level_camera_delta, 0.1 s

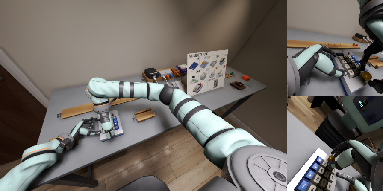R -114 437 193, 0 100 0, 32 0 -95, 22, tips 13 22 104, 20 57 105, 5 57 105. L -188 454 226, 80 50 34, 39 0 -92, 37, tips 16 -5 105, 15 -73 106, 6 -37 61. Base. Camera 489, 6 71 71, 100 -8 0

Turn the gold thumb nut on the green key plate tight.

R499500501500501500495t500503500i500497500m500496500 L500504500499500500499t496500500i497500500m500500500 B500500500
